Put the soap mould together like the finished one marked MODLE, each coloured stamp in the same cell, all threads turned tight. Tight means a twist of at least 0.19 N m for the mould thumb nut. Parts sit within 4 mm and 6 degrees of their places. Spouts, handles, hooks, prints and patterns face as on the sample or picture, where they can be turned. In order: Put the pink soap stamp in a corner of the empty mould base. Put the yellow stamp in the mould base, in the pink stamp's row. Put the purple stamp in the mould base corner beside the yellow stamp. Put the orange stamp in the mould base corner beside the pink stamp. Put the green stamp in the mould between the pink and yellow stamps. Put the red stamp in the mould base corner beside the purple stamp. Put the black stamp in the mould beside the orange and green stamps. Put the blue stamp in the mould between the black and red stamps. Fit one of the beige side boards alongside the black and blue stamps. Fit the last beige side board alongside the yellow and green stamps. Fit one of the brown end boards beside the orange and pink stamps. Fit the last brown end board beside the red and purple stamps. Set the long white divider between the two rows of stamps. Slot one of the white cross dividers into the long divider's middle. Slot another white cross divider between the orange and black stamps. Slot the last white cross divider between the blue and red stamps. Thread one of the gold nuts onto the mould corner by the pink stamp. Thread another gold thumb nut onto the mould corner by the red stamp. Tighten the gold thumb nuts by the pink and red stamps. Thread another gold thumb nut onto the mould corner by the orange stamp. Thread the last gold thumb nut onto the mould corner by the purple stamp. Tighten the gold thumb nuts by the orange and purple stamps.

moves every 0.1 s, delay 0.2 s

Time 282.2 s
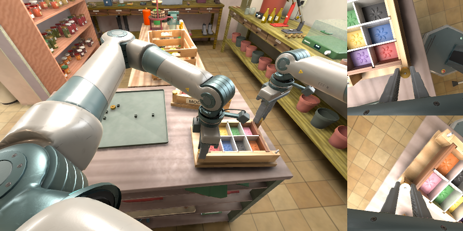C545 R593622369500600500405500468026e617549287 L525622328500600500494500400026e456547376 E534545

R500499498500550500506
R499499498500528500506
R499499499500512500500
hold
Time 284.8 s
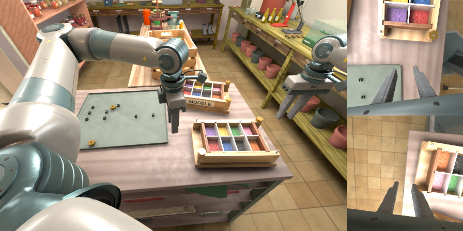C545 R612607358500600500400500491035e631542273 L494607350500600500529499404042e408543366 E534545

R538496477500475500500 L441499542501481501500
R538496476500476500500 L442499543501481500500
R538496476500476500500 L442499543501481500500
R538497476500476499500 L441499543501481501500
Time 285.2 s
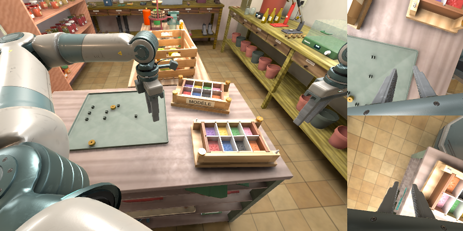C545 R625606351500600500407500463035e638542265 L475607365500600500549499413042e388545354 E534545

R539497477500476500500 L441499542500481501500
R539497477500475500500 L441498542500481501500
R538497477500475500500 L441499542501481501500
R538497477500475500500 L441499543501481501500
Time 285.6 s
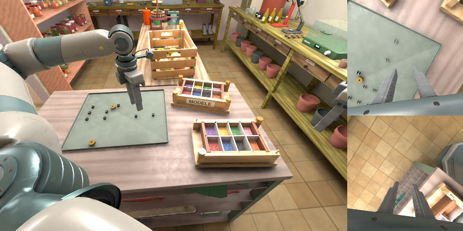C545 R639605343500600500423500437035e643542257 L453607381501600499569499427042e376549344 E534545

R538497476500476499500 L442499543501481501500
R538497476500476500500 L442498543501481500500
R538497476500476500500 L443503542501483501500
R538497476500476500500 L445512540501484501500
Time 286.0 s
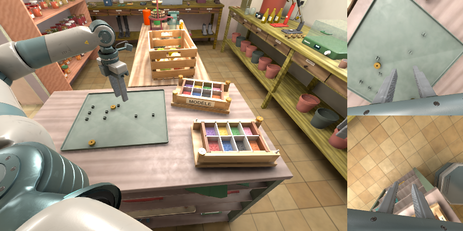C545 R650605336500600500441500419035e647543250 L436607394501600499581499442042e371550338 E534545

R538497477500476499500 L456527532501487501500
R537497477500477499500 L472544521501491501500
R534497479500479499500 L487553510501494501500
R530497481500482500500 L497553503
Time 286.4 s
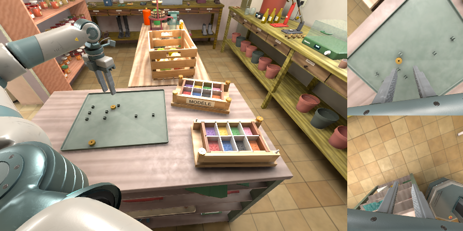C545 R663604329500600500465500406035e650543244 L418613406501600499590499457042e370551337 E534545

R524498486500485500500 L501543500
R517498490500489500500 L501530498501500500500
R510499493500492500500 L501518499
hold
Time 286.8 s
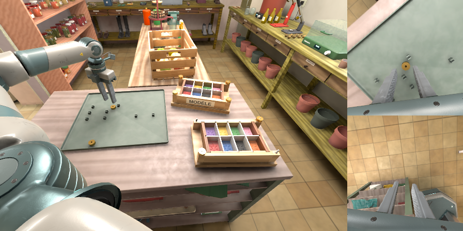C545 R673603324500600500486500401035e651543241 L416631408500600499592500460042e370553337 E534545

hold
hold
hold
hold
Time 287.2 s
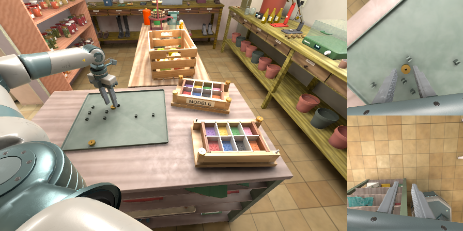C545 R674603323500600500490500401035e652543240 L417633408500600500592500460042e370553337 E534545

hold
hold
L501498498
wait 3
L500502499
L501506498
L501512498
L501515498
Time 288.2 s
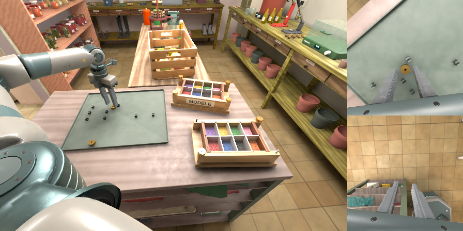C545 R674603323500600500490500401035e652543240 L417634408500600500592500460042e370553338 E534545

L500514498
L500511499
hold
hold
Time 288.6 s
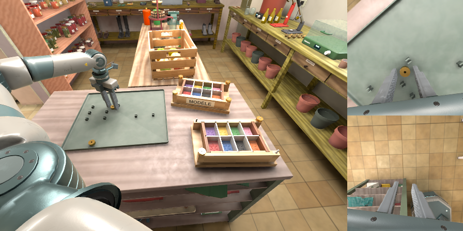C545 R674603323500600500490500401035e652543240 L417639408500600500592500460042e371554338 E534545

hold
L500499498500500500460
L500499498500500500460
L500499498500500500475
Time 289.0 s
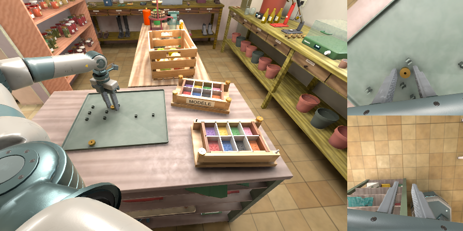C545 R674603323500600500490500401035e652543240 L417639408500600500592500460025e371554338 E534545

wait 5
L500492499
L500484499
L501467499
L502453498
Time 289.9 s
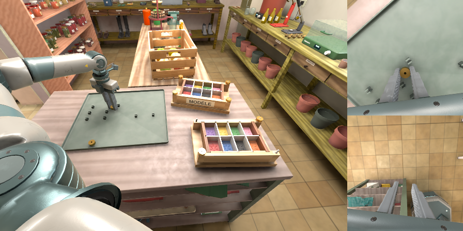C545 R674603323500600500490500401035e652543240 L417637408500600500592500460025e371553338 E534545

L511442495500498500500
L521441489500496500500
L537451482500493500500
L551465476500491500500
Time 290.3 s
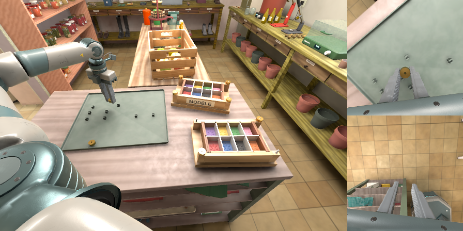C545 R674603323500600500490500401035e652543240 L420622407500600500592500462025e370552337 E534545

L561480471500490500500
L565490469499490500500
L566496468499490500500
Re499501504 L566498469499489500500e529497528
